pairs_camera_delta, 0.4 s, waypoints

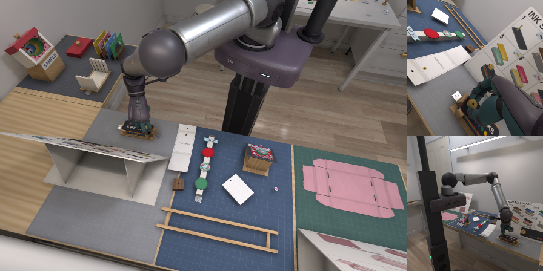R -228 -38 891, -5 54 84, 17 83 -53, 16, tips 15 32 124, 24 63 125, 6 64 125, -10 41 64, -21 39 58. Base. Camera 1644, 4 -55 -83

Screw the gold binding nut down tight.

position x=+0 y=+0 z=+0 rotation rx=-1.6 ry=+13.9 rz=+21.4 grip=-15 thumb thumb_x=+0 thumb_y=+6 thumb_z=-2 index index_x=-1 index_y=-4 index_z=-1 middle middle_x=+0 middle_y=-3 middle_z=-1 ring ring_x=+0 ring_y=+0 ring_z=-4 little little_x=+1 little_y=+0 little_z=-3 | base forward=+0 left=+0 turn_left=+0.0
